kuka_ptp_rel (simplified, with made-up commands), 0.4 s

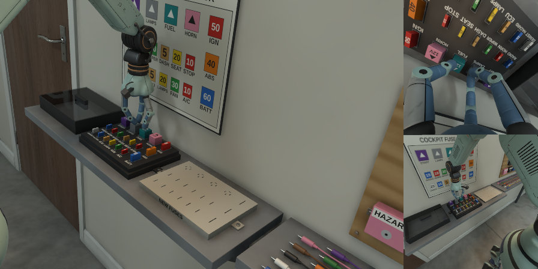R joints 7 32 95 1 46 -84, 515 -62 79, 0 0 -100, 22 97 0, 22, tips 0 -38 147, 4 3 146, -12 7 147. Torso joints 284. Base. Camera -297 -698 552, 80 40 -44, 49 -86 11

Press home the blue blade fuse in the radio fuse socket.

PTP_REL {A1 -7.08, A2 -2.92, A3 6.30, A4 -1.47, A5 -3.57, A6 10.08}
GRIP(16.6)
SET_middle({middle_x 5.4, middle_y -3.3, middle_z 0.1})
